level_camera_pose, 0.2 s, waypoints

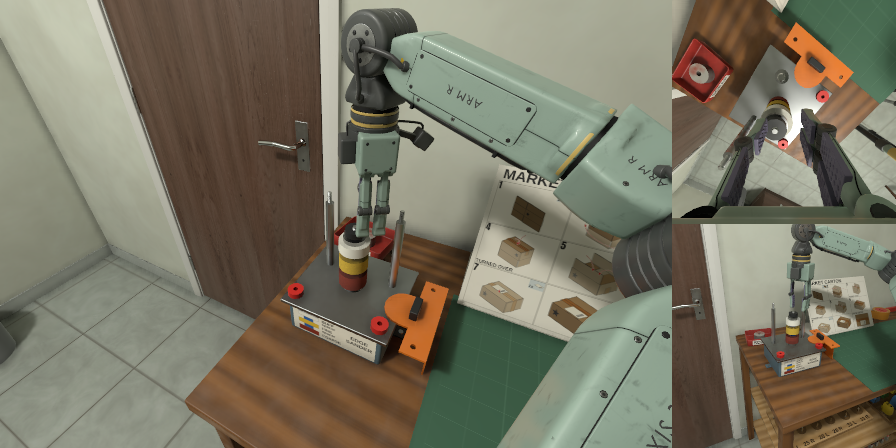R 51 290 431, 0 100 0, 13 0 -99, 42. Base. Head 22 35. Camera 544, 0 58 82, 100 0 0
R513573358500600500513500401042 B500500500 E500500

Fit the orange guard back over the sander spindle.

R522576352500600500538500407034 E499500
